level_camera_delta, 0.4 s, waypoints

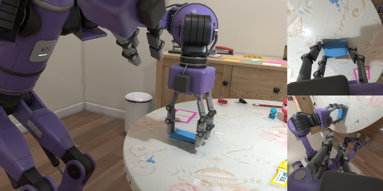R -7 56 489, 18 63 75, -56 70 -45, 18. L 117 273 653, -2 100 -1, -84 -1 55, 75. Camera 1061, 1 27 96, 100 -3 0

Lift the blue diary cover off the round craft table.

R522500536 L500447512484494520492
